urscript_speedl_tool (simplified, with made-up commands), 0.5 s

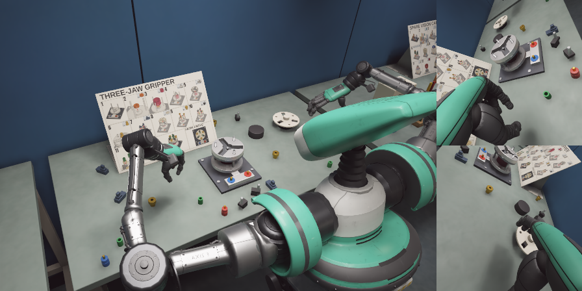R 479 728 1137, 0 100 0, -100 0 -10, 96, tips 15 -35 109, 21 128 109, 4 128 110, -13 129 106, -30 124 85. L -123 707 742, 1 100 1, -58 1 -82, 13, tips 16 -26 124, 16 -64 125, 6 -43 74, -10 -40 65, -21 -39 59. Base. Camera 840, 1 62 78, 100 -2 0

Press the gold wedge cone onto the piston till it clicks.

right: speedl(in_tool([0.000, 0.000, 0.000, 0.00, 0.00, 0.00]), a=5)
right: rq_move(1)
right: set_thumb([0.000, 0.000, 0.000])
right: set_index([0.000, 0.000, 0.000])
right: set_middle([0.000, 0.000, 0.000])
right: set_ring([0.000, 0.000, 0.000])
right: set_little([0.000, 0.000, 0.000])
left: speedl(in_tool([-0.031, 0.209, 0.081, -0.01, 0.00, 0.27]), a=5)
left: rq_move(215)
left: set_thumb([-0.002, 0.014, 0.005])
left: set_index([-0.002, -0.022, 0.005])
left: set_middle([-0.001, 0.000, 0.005])
left: set_ring([0.000, 0.000, 0.002])
left: set_little([-0.001, 0.000, 0.002])
set_base([0.000, 0.000, 0.000])
